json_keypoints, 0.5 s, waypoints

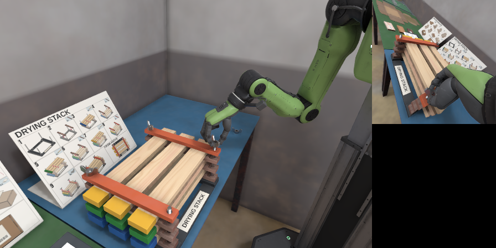R 437 -202 189, -1 0 -100, 98 -19 -1, 15, tips 16 32 124, 24 62 125, 6 62 125, -10 43 55. Base. Camera 740 355 609, -29 -82 -50, -95 32 3
{"arm": {"points": [437.7, -202.0, 308.5, 419.6, -198.3, 188.7, 454.0, -204.8, 188.4], "thumb": [16.0, 32.1, 124.3], "index": [24.0, 61.8, 125.2], "middle": [5.9, 62.5, 124.7], "ring": [-9.9, 43.4, 55.3]}, "base": [0.0, 0.0, 0.000]}

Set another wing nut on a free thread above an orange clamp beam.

{"arm": {"points": [437.5, -202.2, 302.3, 426.3, -199.8, 182.4, 446.3, -203.6, 182.1], "thumb": [16.3, 42.1, 121.4], "index": [23.3, 58.2, 124.2], "middle": [6.1, 57.2, 122.8], "ring": [-9.8, 43.5, 55.2]}, "base": [0.1, 0.0, 0.000]}
